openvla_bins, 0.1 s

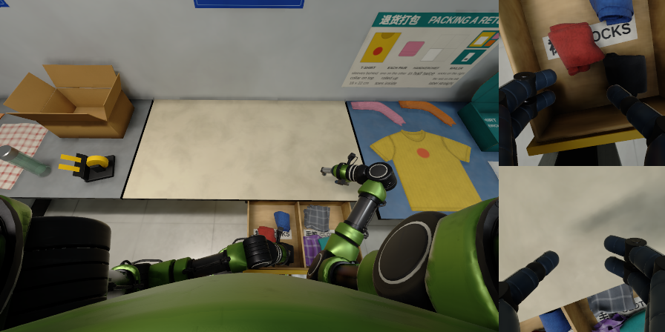R 356 46 858, 0 17 99, 92 39 -7, 44, tips 0 -31 145, 12 30 147, -12 30 146. L 89 315 781, 1 21 98, 94 32 -7, 49, tips 0 34 146, 12 -32 147, -12 -34 147. Base. Head 0 62. Camera 1665, 0 -47 -88

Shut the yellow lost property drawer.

128 128 128 128 128 128 89 128 128 128 128 128 128 128 128 128 129 133 124 127 132 141 57 128 125 128 128 131 128 128 132 128 128 128 128 128 128
